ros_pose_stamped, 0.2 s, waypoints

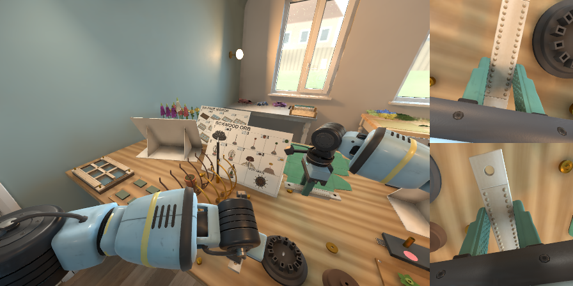R 537 -429 139, 8 0 -100, 85 -52 7, 29. L 444 -153 77, 30 -24 -93, -64 -77 -1, 29. Base. Head -14 26. Camera 222 -23 515, 87 -22 -44, -24 -97 0
right_pose: {position: {x: 0.5370, y: -0.4290, z: 0.1395}, orientation: {x: 0.872, y: 0.487, z: 0.037, w: 0.019}}
right_gripper: {position: 0.0288}
left_pose: {position: {x: 0.4439, y: -0.1526, z: 0.0773}, orientation: {x: 0.922, y: -0.337, z: 0.183, w: 0.062}}
left_gripper: {position: 0.0288}
base: {forward: 0.0000, left: 0.0000, turn_left: 0.000}
head: {pan: -0.246, tilt: 0.452}

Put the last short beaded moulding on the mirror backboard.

right_pose: {position: {x: 0.5250, y: -0.3888, z: 0.1676}, orientation: {x: 0.836, y: 0.546, z: 0.054, w: 0.028}}
right_gripper: {position: 0.0001}
left_pose: {position: {x: 0.4179, y: -0.1058, z: 0.0838}, orientation: {x: 0.925, y: -0.344, z: 0.154, w: 0.049}}
left_gripper: {position: 0.0001}
base: {forward: 0.0001, left: 0.0001, turn_left: 0.000}
